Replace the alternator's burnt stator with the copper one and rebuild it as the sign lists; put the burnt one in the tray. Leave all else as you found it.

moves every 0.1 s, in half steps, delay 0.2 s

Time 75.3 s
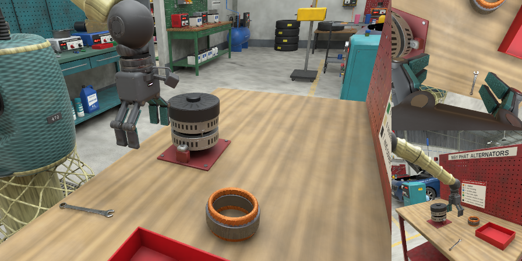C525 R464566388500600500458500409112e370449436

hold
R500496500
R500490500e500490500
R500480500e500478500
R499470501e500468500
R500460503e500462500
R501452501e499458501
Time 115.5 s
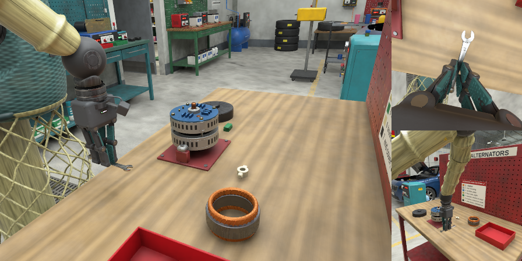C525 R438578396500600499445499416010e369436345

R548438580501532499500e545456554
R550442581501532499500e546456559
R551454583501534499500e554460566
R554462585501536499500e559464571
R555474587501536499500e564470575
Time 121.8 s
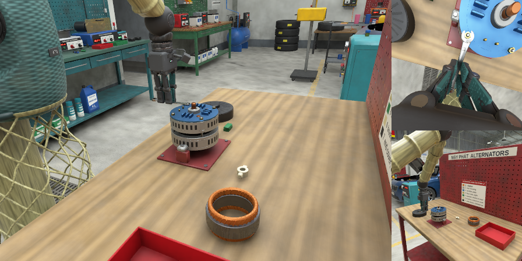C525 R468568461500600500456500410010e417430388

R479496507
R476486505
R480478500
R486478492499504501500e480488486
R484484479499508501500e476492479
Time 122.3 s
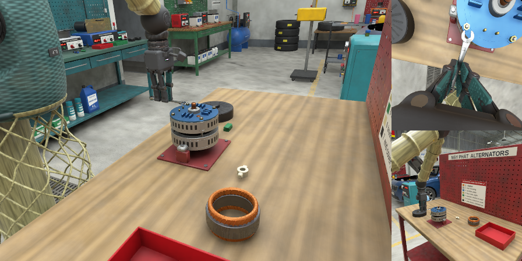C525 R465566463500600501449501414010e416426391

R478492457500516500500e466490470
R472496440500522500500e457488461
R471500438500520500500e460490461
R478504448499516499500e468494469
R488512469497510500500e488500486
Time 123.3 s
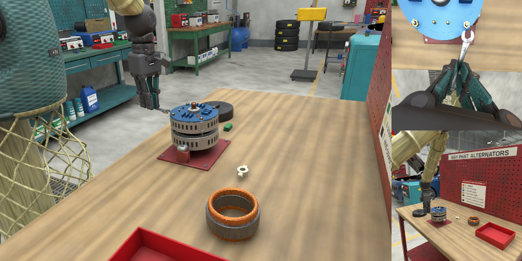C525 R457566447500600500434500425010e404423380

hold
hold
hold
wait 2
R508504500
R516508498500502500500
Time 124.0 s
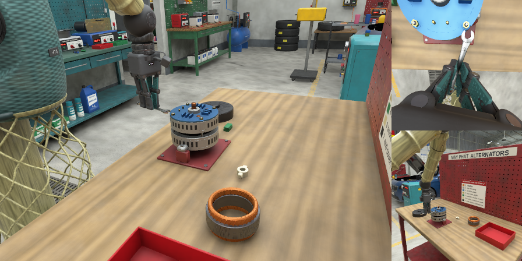C525 R457566446500600500434500425010e404423380

R520506494
R518502493
R511500494
R503502500
hold
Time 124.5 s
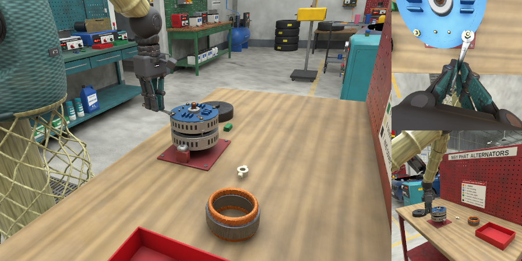C525 R461568445499600500433500425010e406425380

hold
hold
R494498494501488499500e491508483
R490498487499474499500e485512472
R488498480500464500500
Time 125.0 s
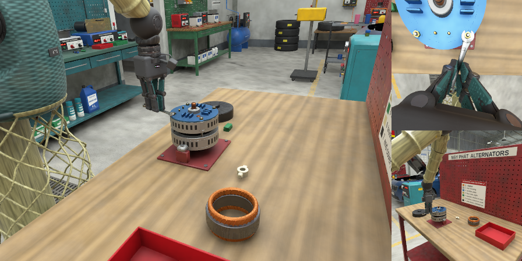C525 R461568445500600500436500423010e406426379

R487498476499458501500
R487498471499450501500
R488498466497446500500e474524452
R492498462497442500500
R496498460497442500500
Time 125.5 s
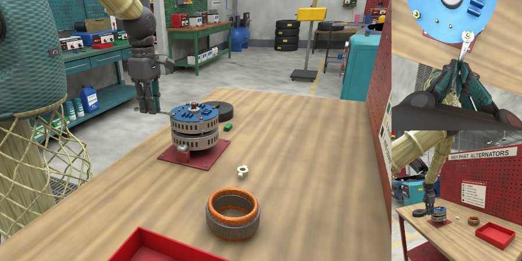C525 R457568438500600501470501404010e400431368

R501498462497442500500e475526459
R505500460497442500500e475528459
R509500462499440499500e478528462
R513500463499442499500e482526469
R515500467497446500500e487522476
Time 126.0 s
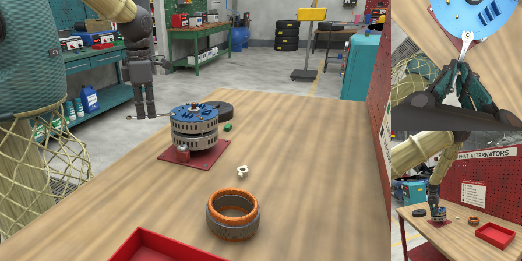C525 R457568428500600501527501404010e392439355

R518500470497450500500e490520482
R518500476497454500500e494518486
R518500478499458499500
R517500483499464499500
R515500487499472499500
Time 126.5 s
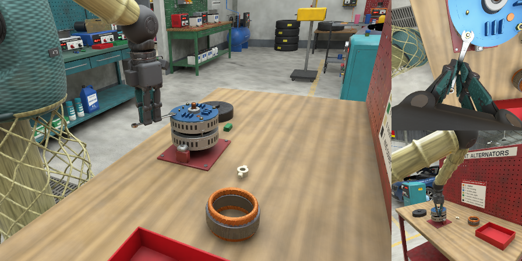C525 R461568421499600501566501425010e389445350

R510498493499484499500
R504498499
hold
hold
R497500506499510499500
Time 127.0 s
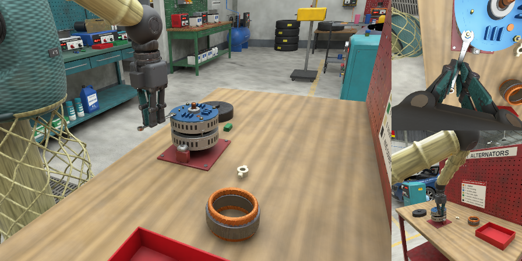C525 R464568418500600501578501438010e389447348

R493500504499516499500
R489498492500512500500e486504489
R487494476
R491484475
R501474482500498500500
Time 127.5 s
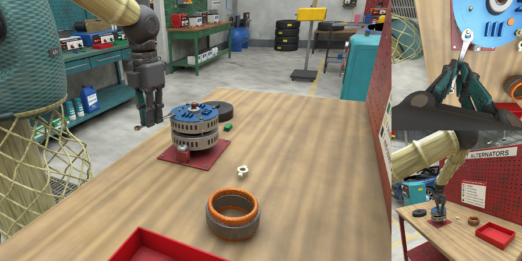C525 R462567416500600500573500432010e386447347

R524476484499486501500
R548486477499476501500e510512498
R564496468500470500500e521520501
R573500465500466500500e527518504
R570500468500464500500e530518507
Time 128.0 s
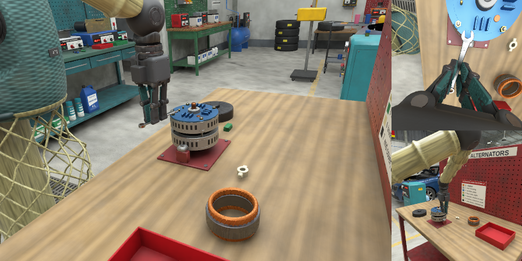C525 R468563411499600500581501441010e385448346

R572498472499462499500e530520507
R570500473500464497500
R567502476500468497500
R549512484499478499500
R527518492499488499500
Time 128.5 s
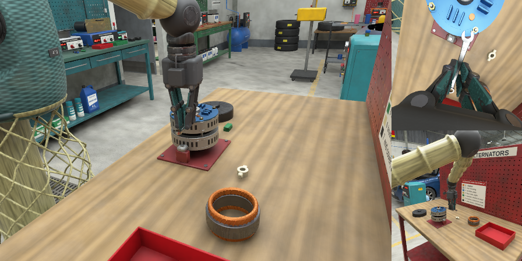C525 R489564401499600501597501474010e395454348

R510512498
hold
hold
R499500501
hold
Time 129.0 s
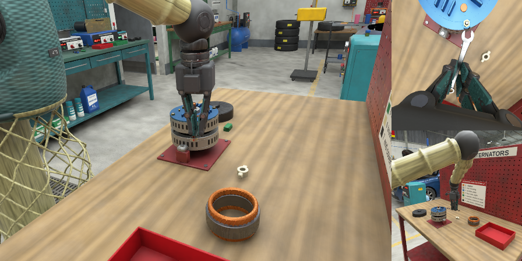C525 R493566400500600500598500479010e398455350

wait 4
R499504510
R498508520
R498506526
R498500526e507502504
R499498521e503504500
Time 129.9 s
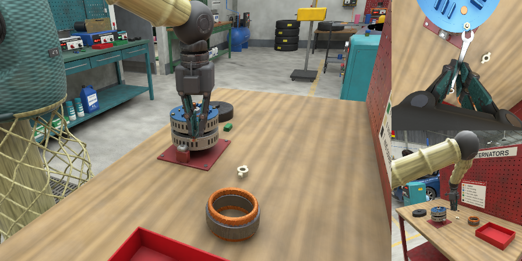C525 R493568402500600500598500479010e400455351

R499500507
hold
hold
R508500500500486500500
R517498500500470500500
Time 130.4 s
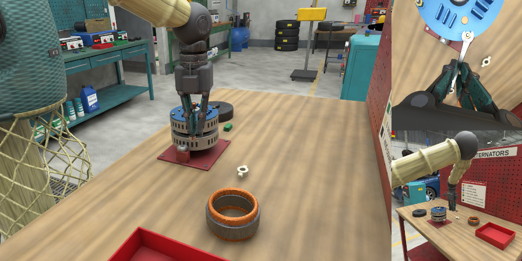C525 R492568405500600500598500479010e400455351

R524498501500460500500
R531498502500450500500
R535500506500444500500e523522505
R537500511500440497500e523524505
R536500515500438497500e526520511
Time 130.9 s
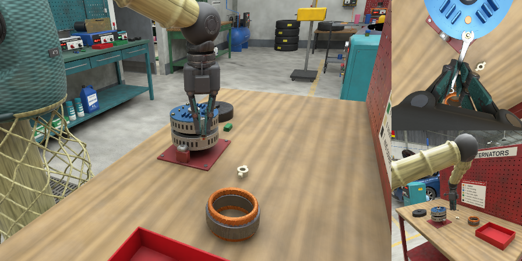C525 R497568405499600500600501506010e403457352

R534500519500436497500e526516514
R532500525500438497500e524514515
R527500526500440500500e524516515
R522500526500446500500
R516500527501450499500
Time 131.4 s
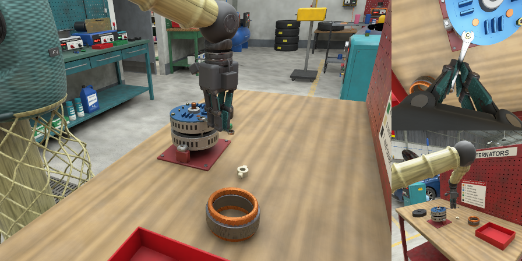C525 R508568409499600500577500564010e412463357

R512500525501458499500
R506500520500466500500
R502500513500480500500
hold
hold
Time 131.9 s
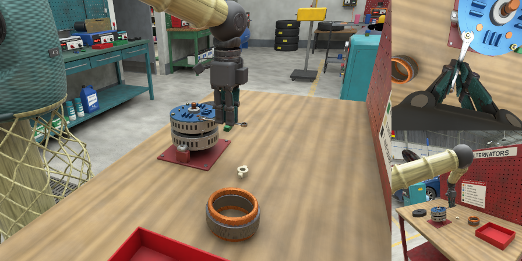C525 R512568414500600500548500588010e416465360

hold
R494500497500506500500
R494500492500514500500e496504493
R506498491e501506499
R520496491e510506507
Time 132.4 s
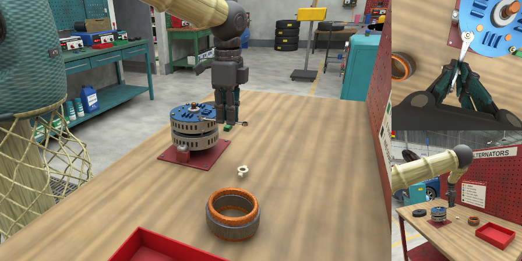C525 R512568414500600500548500588010e415465359

R523486494
R518478498
R512476511500504500500
R513482527500510500500
R523492548500516500500
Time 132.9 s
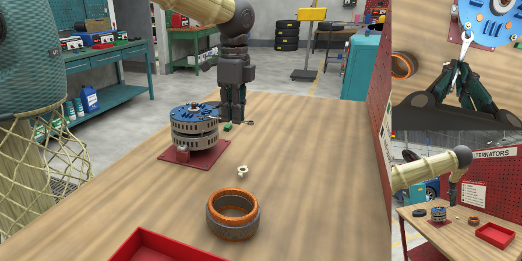C525 R517565413500600500551500586010e417464361

R529498565500522500500e540498545
R525500566499522499500
R519502555499516499500
R512510534500508500500
R506518514500504500500
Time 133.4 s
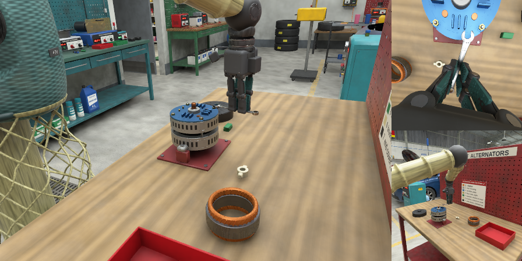C525 R522563425500600500563500577010e425463370

R500516503
hold
hold
hold
R501498501
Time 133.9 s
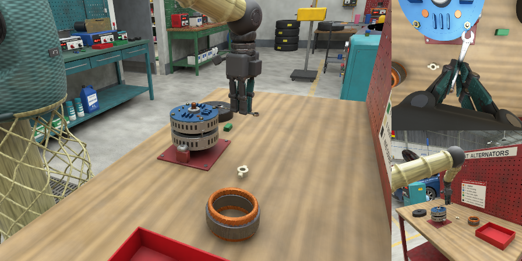C525 R524567430500600500567501575010e428464374

hold
hold
hold
hold
R494504503501500499500
R487508504
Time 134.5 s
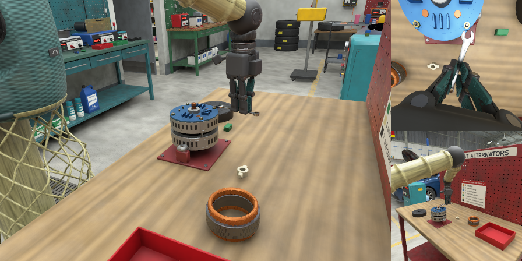C525 R524566430500600500567501575010e428464374

R482506507
R480502509
R486502509
R496500501
hold
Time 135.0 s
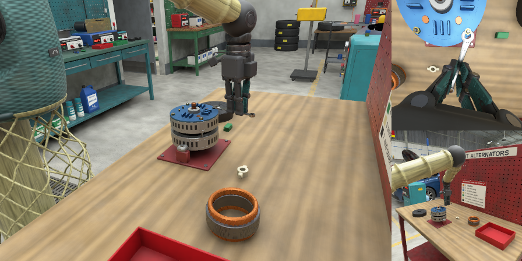C525 R520568431501600500567500575010e426463372

hold
R499500501
hold
hold
hold
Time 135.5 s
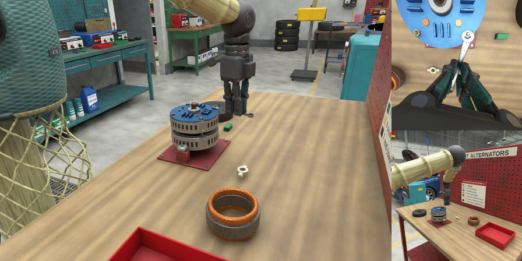C525 R520568431500600500567500574010e426463372

R504500507501486501500e506512500
R510500515500472500500e510516504
R512500522500460500500e513514510
R515498528501450499500e516514512
R512498534500444497500e516514512
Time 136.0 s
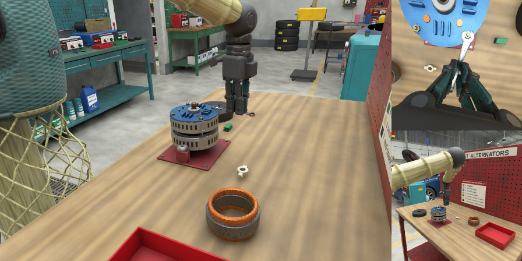C525 R522568434499600500553500585010e429465374

R509498537501438499500e516516512
R504500540501436499500e514514514
R501500540501436499500e513514512
R496500538501436501500e510512510
R494500535501440501500e510512507
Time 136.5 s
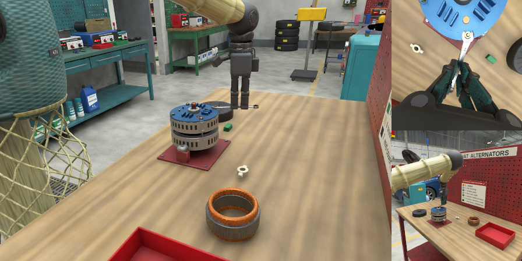C525 R525568443500600500506500600010e432468377

R489498531500444500500e507510504
R488498527500450500500e503510500
R486500520501458501500
R488500516501466501500
R490500507500480500500
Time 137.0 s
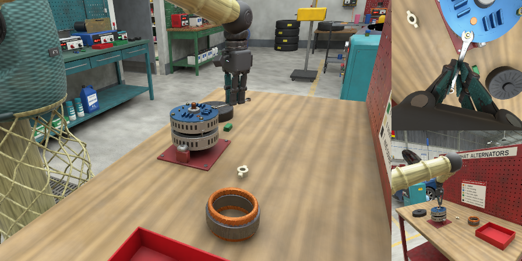C525 R522568452500600500456500590010e435471379

R497500500500492500500
R499500496
R499500496
hold
hold
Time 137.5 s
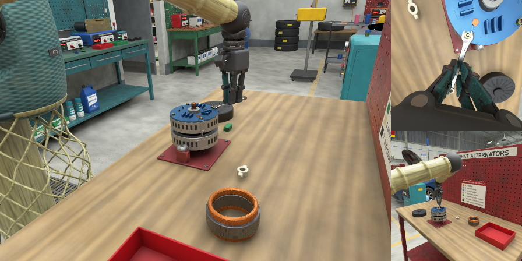C525 R521568454500600501445499584010e435471380

R501500493499508501500
R506500491499514501500
R513498501500510500500
R520494514
R519482515499500499500
R510470510499502499500
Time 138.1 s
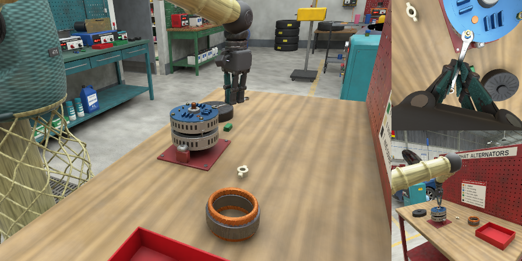C525 R524567454499600501451499587010e436471382

R493462496500514500500e489482492
R473462479500530500500e477474478
R453468460500552500500e460466458
R435476446500572500500e445466442
R422488436500586500500e437466436
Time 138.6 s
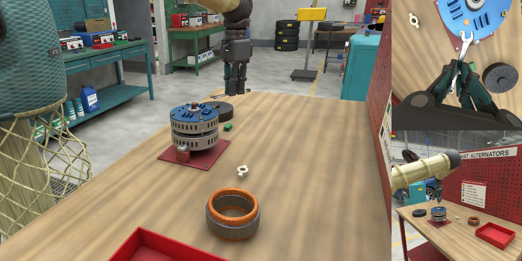C525 R520559451500600500471500596010e431465378

R418496432500592500500e431466436
R415498432501592501500e428468439
R415498432500592503500e427472440
R417498431500594503500e424474443
R417500431501594501500e421480443
